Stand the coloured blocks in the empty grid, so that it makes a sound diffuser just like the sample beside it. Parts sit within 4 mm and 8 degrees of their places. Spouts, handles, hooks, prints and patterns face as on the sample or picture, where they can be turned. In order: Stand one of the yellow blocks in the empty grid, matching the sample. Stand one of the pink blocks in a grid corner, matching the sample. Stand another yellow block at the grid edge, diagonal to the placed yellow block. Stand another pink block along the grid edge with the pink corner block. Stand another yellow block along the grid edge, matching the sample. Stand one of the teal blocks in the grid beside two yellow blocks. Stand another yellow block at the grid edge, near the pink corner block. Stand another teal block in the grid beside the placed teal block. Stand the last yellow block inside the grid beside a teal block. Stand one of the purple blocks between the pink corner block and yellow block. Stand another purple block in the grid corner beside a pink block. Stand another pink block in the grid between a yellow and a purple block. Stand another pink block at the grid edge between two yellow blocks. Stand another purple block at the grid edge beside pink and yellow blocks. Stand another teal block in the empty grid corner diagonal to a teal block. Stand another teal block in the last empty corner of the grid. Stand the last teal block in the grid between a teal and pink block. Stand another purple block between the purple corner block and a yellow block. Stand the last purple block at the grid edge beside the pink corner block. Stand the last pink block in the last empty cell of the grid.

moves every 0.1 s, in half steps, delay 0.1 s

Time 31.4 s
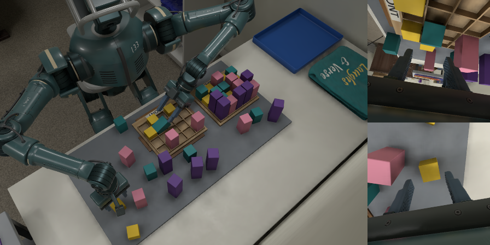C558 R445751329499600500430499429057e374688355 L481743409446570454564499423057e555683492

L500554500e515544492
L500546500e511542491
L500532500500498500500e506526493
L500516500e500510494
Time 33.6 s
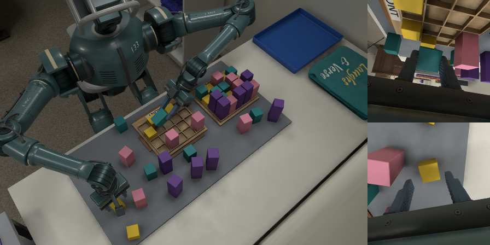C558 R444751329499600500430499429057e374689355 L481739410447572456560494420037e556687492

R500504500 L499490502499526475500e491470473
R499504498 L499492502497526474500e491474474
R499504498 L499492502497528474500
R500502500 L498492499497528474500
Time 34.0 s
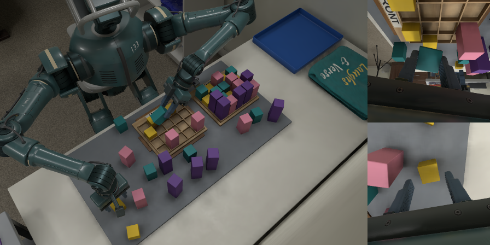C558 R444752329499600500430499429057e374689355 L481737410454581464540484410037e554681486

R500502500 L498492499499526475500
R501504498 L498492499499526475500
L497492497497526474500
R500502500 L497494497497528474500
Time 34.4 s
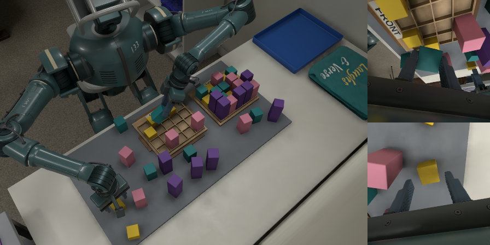C558 R444753329499600500430499429057e374689355 L481736410462588471520477405037e552677480

L497494497496528476500
L495496496497526474500
L493498496499526475500
R498500499 L493500496499526475500
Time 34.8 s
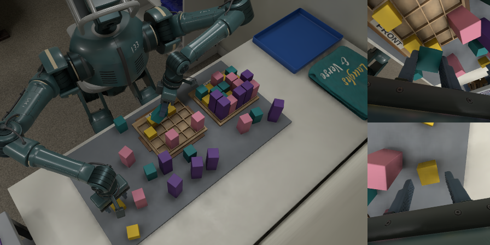C558 R444753329499600500430499429057e374689355 L480734409475594476495474404037e548671473

L495502494496526476500e472472469
R500500500 L493502494496526476500
L493502494499528475500
L495502494499528475500
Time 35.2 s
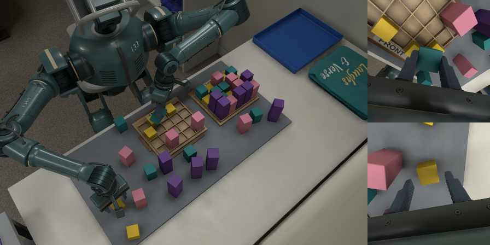C558 R444753329499600500430499429057e374689355 L478735408489597478471476408037e542665466

L495504494497526474500
L493504494497526474500
L495504494496526476500
L496504493496526476500
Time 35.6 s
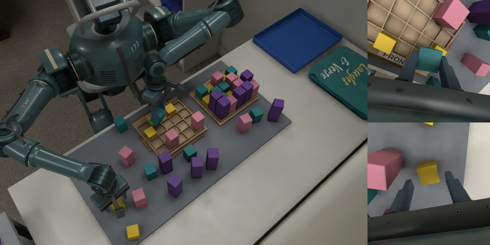C558 R444753329499600500430499429057e374689355 L477735406506597477445484418037e534660458

L497508495499526475500
L497508495498526477500e466482482
L501508498498524479500
L501506498499518483500
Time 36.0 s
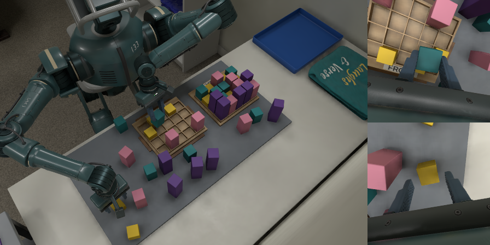C558 R444753329499600500430499429057e374689355 L476737405518595473428494431037e527657454

L501504498499512489500
L502504501500508494500
L502502501
hold
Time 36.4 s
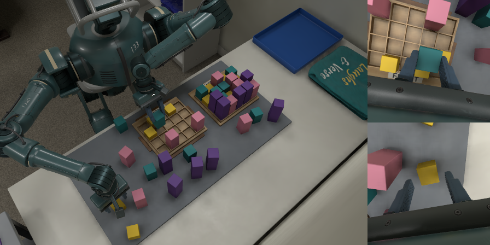C558 R444753329499600500430499429057e374689355 L477738405523593471422500437037e525656452

L498500499500500500500
hold
L500502500
R500504500 L500514500500498500500
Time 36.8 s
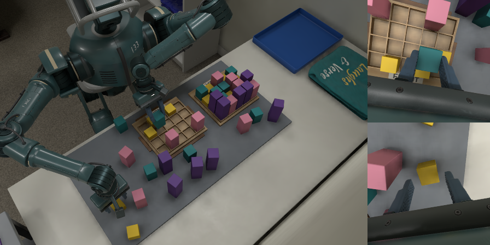C558 R444753329499600500430499429057e374689355 L476738405523593471422500438037e525656452

R500510500501500498500 L498528499
R500518500 L498540499
R502524501 L499544502
R502530501500498500500 L499536502498500499500
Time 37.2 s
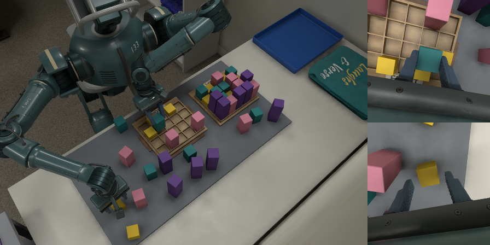C558 R444755329500600500430500429057e374690355 L476744405524593471423500437037e524658449

R500528500 L500524500
R498522499 L500516500
R500516500 L500512500
L500508500
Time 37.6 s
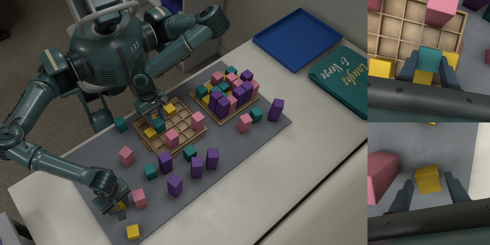C558 R444761329500600500431500428057e374693354 L476750405524592470422500437037e523661445

R500502500
hold
hold
R500500500500500500460 L500502500500500500520
R500500500500500500460
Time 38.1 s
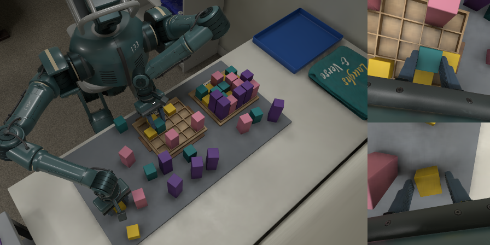C558 R444762329500600500431500428057e374693354 L476751405524592470423500437038e523661445

R500500500500500500460
R500498500500500500460
R500498500500500500461
hold
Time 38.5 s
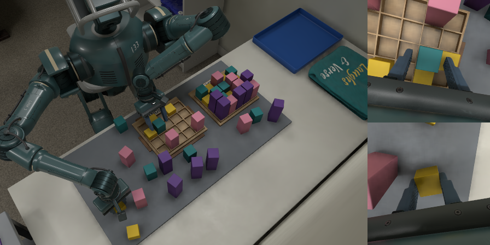C558 R444762329500600500431500428037e374693354 L476751405524592470423500437057e523661445

R500496500 L500492500
R500486500 L502478501
R502470501 L512458501501494502500
R503452503500502500500 L529434506503484505500e526476555
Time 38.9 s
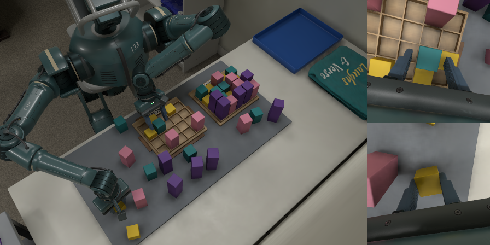C558 R444760329500600500431500428037e374692355 L477748405524592470423500436057e525660448

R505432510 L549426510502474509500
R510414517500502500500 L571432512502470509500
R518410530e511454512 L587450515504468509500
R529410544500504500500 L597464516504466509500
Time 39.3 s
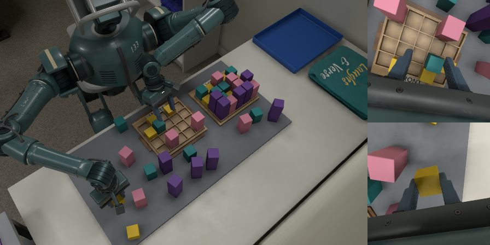C558 R446744331500600500429500429037e375684356 L489733407523594476437496423057e536658465

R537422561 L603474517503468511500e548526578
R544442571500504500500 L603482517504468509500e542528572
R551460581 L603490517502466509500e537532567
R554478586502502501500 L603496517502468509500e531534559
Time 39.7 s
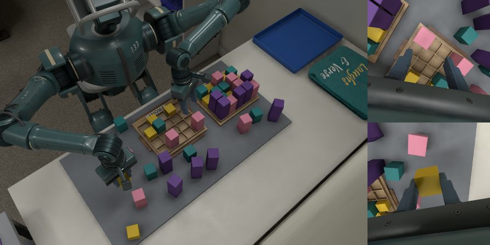C558 R453730343500600499428500431037e379678358 L509728411520597483456494410057e544663479

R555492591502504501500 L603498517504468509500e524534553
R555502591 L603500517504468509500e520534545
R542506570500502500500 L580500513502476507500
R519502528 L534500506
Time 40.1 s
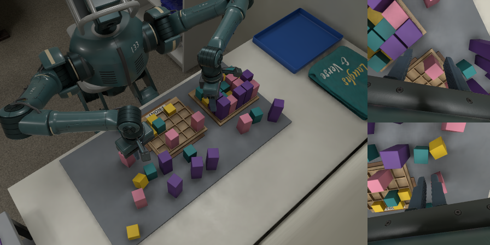C558 R466727363500600500426500433006e390673361 L532727415516598490480493402057e550671491

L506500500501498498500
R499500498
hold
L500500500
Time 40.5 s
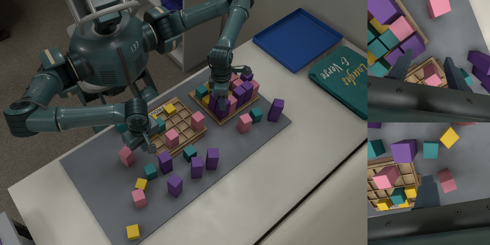C558 R468727367500600500426499433000e392672361 L537727416515598491485493401057e551672492

hold
R497506495
R493512490
R492518485496494493500
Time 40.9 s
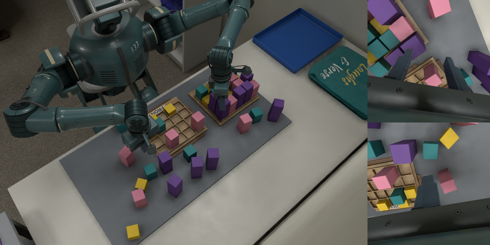C558 R467728366500600500426500433000e392673361 L537727416515598491484493401057e551672492

R493520481490486485540 L500500500
R494522477486480477540
R495524476484478475540
R493526475486478475535
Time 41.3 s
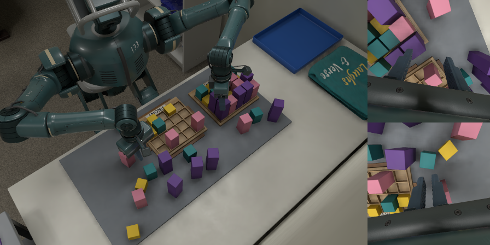C558 R466733361516598492436504423022e382677358 L537727416515598491484493401057e551672492

R493526475484478475500
R492524477485478473500
R494522477485478473500
R492524477484478475500
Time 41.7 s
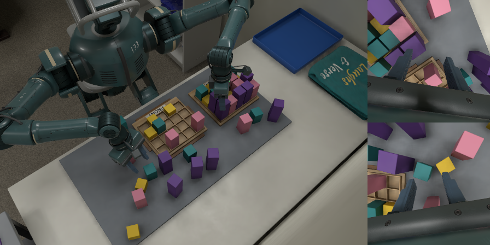C558 R464738357534593486449506414048e372682357 L537727416515598491484493401057e551672492

R492524477486478475500
R492524479486478475500
R492522479484478475500e442534512
R493520479486480475500
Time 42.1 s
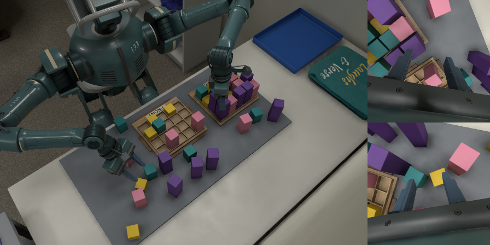C558 R463744351557581484468504405048e356693359 L537727416515598491484493401057e551672492

R495518482488482478500
R493514488490486485500
R496508493493492490500
R499504496497496495500
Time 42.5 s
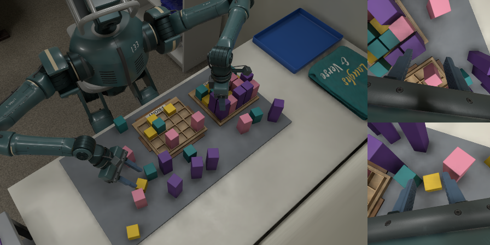C558 R461747349568572485478500402048e350698361 L537727416515598491484493401057e551672492

hold
hold
R501508498500500500500
R501516498
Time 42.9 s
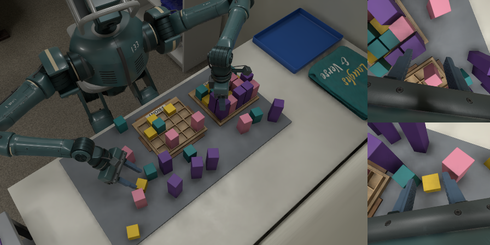C558 R461747348569571485479500402048e349699362 L537727416515598491484493401057e551672492

R500532500500498500500
R500544500
R500552500
R500552500
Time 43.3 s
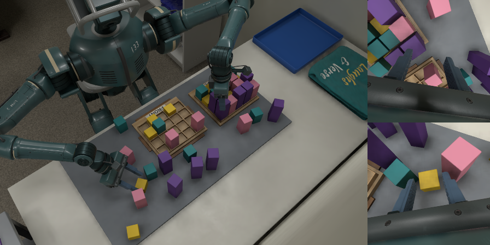C558 R461757348569571486480500402048e349702361 L537727416515598491484493401057e551672492

R500542500
R500528500
R500514500
hold
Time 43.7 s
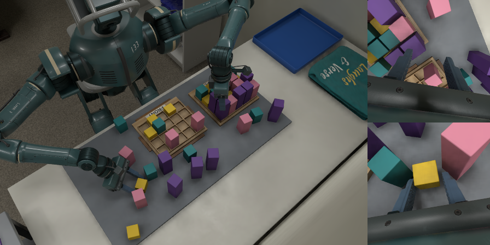C558 R462763348569571486480500402048e350705360 L537727416515598491484493401057e551672492

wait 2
R500498500500500500460
R500498500500500500460
R500500500500500500460
R500500500500500500490
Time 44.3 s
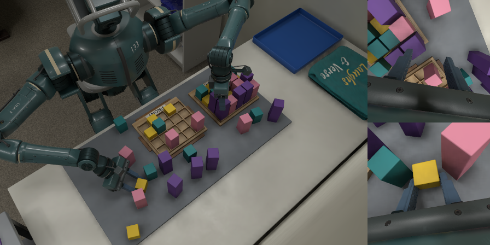C558 R462763348569571486480500402038e350705360 L537727416515598491484493401057e551672492

R500500500502500501490
R500500500502500501490
R500494500 L502500501
R500478500 L506500502
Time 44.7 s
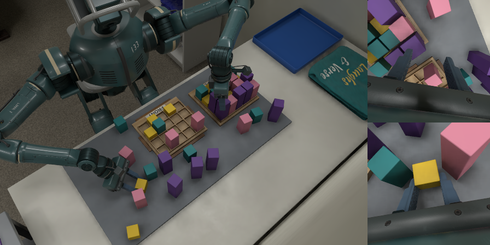C558 R462763348569571486480501402037e350705360 L537727416515598491484493401057e551672492

R500458500500502500500e497478503 L512500501
R500442500504506501500 L518500503499496502500
R498438499512512503500 L526498505501494502500
R498444501522518504500 L534498506501490502500
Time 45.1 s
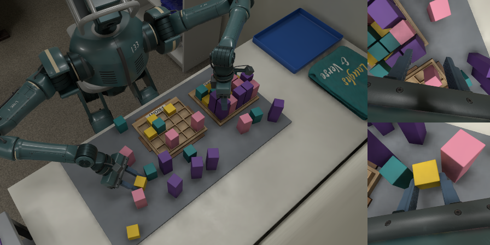C558 R461755348568572486478502402037e350701361 L539727416515598491486493401057e551673493

R501448504526522505500 L540498505501488504500
R502450507527524508500 L544498506501486504500
R505452512527526508500 L544498506501486504500
R509456519527526506500 L544498506501486504500
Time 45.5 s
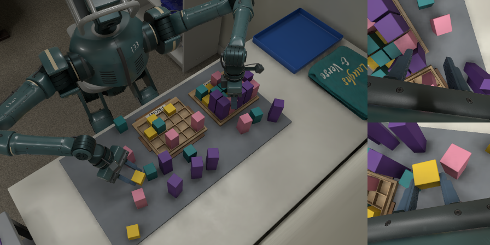C558 R461743349563577488462517409037e351696361 L548727417512599493494494400057e552676495

R513460527527526506500e526468495 L544498506501486504500
R517466534527524506500e528466496 L543500508501486502500
R518472539526524505500 L543502508501486502500
R519476541525524507500 L544506506501486504500
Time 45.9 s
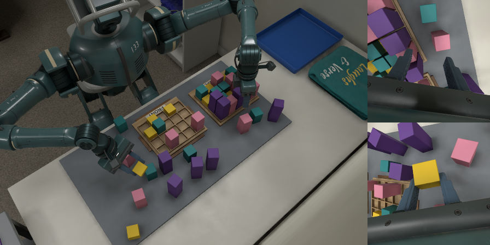C558 R464734354557582493444532424037e357689360 L558726419510599495505495400057e553677496

R523482544527524508500 L542512506501486504500e500502500
R523484544527524506500 L540518507501486504500
R522486546527524506500 L534522506501486504500
R524488546526524505500 L530530504501486504500e509522496
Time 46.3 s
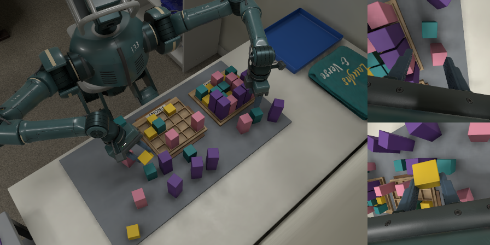C558 R469730364552586500429542443037e365684359 L567729420507600497516496401057e553679497

R526492547526526505500 L526536503501486502500e511528497
R524494546527526506500 L520540504501486502500
R524494548527524506500 L514540502501486504500
R524494548527524506500 L508540500501488504500
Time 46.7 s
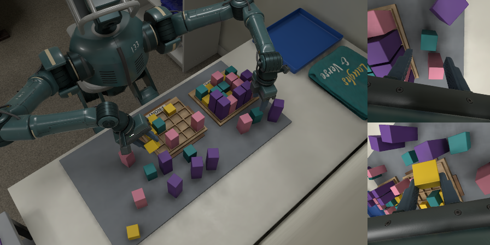C558 R474728376548587509417548471037e374679358 L573737421504600499528498404057e555684496

R525496549527524506500 L504536501501488504500
R526498547527524506500e534484504 L502530501501490502500
R526500547527524506500 L502522501499494502500
R525498549526526505500 L500514500499496502500
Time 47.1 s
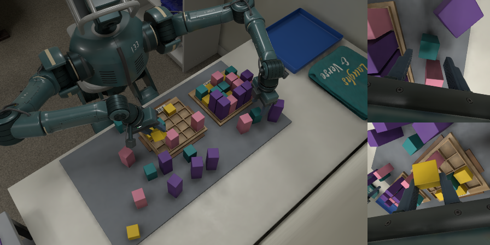C558 R479727385546587517412547494037e380677358 L574744422501600500536499407057e556686495

R525500549526526505500 L500508500
R525500549527524506500 L500502500
R524502546527524506500
R524502546527524506500
